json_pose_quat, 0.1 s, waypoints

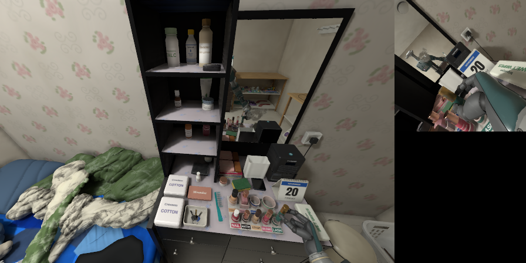R 298 -454 371, 89 46 -6, 46 -89 1, 16, tips 14 31 124, 23 61 125, 6 62 125, -10 43 56, -22 42 51. Base. Head -15 34. Camera 135 -27 978, 80 -21 -56, -26 -97 0
{"arm": {"position": [0.298, -0.454, 0.371], "rotation": [0.159, -0.708, -0.173, -0.666], "gripper": 0.016, "thumb": [0.014, 0.031, 0.124], "index": [0.023, 0.061, 0.125], "middle": [0.006, 0.062, 0.125], "ring": [-0.010, 0.043, 0.056], "little": [-0.022, 0.042, 0.051]}, "base": [0.000, 0.000, 0.000], "head": [-0.262, 0.593]}

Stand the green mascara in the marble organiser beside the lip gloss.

{"arm": {"position": [0.299, -0.454, 0.371], "rotation": [0.154, -0.706, -0.171, -0.669], "gripper": 0.002, "thumb": [0.016, 0.044, 0.121], "index": [0.022, 0.055, 0.124], "middle": [0.006, 0.056, 0.123], "ring": [-0.010, 0.042, 0.056], "little": [-0.021, 0.042, 0.051]}, "head": [-0.267, 0.592]}
